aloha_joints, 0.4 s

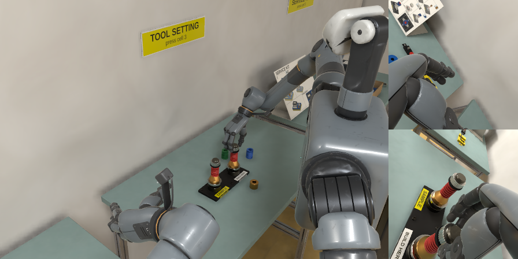R joints 12 106 -68 92 -7 42 58, 383 -486 1003, 1 -1 -100, 55 83 0, 36, tips 17 20 124, 26 72 125, 6 72 125, -14 43 56. L joints -17 49 36 128 -92 68 -103, 442 260 1309, 32 -90 -30, -80 -43 42, 96, tips 17 13 122, 29 -106 123, 6 -107 125, -18 -107 121. Torso joints 831. Base. Camera 166 764 1807, 26 -83 -50, -95 -31 1
[-0.302, 0.851, 0.637, 2.243, -1.599, 1.178, -1.789, 1.00, 0.017, 0.013, 0.122, 0.029, -0.106, 0.123, 0.006, -0.107, 0.125, -0.018, -0.107, 0.121, 0.217, 1.849, -1.178, 1.613, -0.120, 0.734, 1.011, 0.37, 0.017, 0.020, 0.124, 0.026, 0.072, 0.125, 0.006, 0.072, 0.125, -0.014, 0.043, 0.056, 0.831, 0.000, 0.000, 0.000]

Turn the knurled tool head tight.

[-0.303, 0.849, 0.639, 2.242, -1.597, 1.179, -1.791, 1.00, 0.017, 0.013, 0.122, 0.029, -0.106, 0.124, 0.006, -0.107, 0.125, -0.018, -0.107, 0.121, 0.523, 1.593, -1.234, 1.233, -0.696, 1.362, 0.712, 0.48, 0.017, 0.014, 0.123, 0.027, 0.078, 0.125, 0.006, 0.077, 0.125, -0.013, 0.041, 0.065, 0.831, 0.000, 0.000, 0.000]
